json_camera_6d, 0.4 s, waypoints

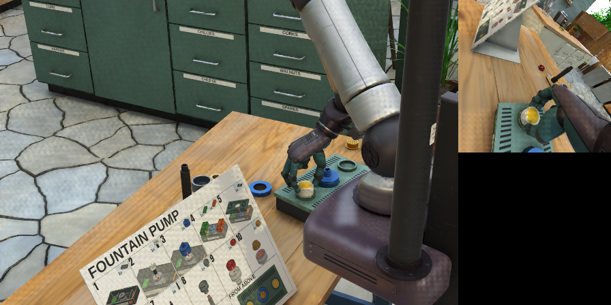R 183 76 1703, 3 87 49, -97 15 -20, 31, tips 14 23 124, 24 69 126, 5 69 125, -9 35 65, -19 35 60. Base. Camera 1017, -4 -86 -50
{"arm": {"position": [0.183, 0.076, 1.703], "rotation": [0.248, 0.470, -0.847, -0.968, 0.151, -0.200], "gripper": 0.031, "thumb": [0.014, 0.023, 0.124], "index": [0.024, 0.069, 0.126], "middle": [0.005, 0.069, 0.125], "ring": [-0.009, 0.035, 0.065], "little": [-0.019, 0.035, 0.060]}, "base": [0.000, 0.000, 0.000]}

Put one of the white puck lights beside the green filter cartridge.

{"arm": {"position": [0.183, 0.083, 1.707], "rotation": [0.248, 0.471, -0.847, -0.968, 0.151, -0.199], "gripper": 0.018, "thumb": [0.014, 0.024, 0.124], "index": [0.024, 0.068, 0.126], "middle": [0.005, 0.068, 0.125], "ring": [-0.009, 0.035, 0.065], "little": [-0.019, 0.036, 0.060]}, "base": [0.000, 0.000, 0.000]}
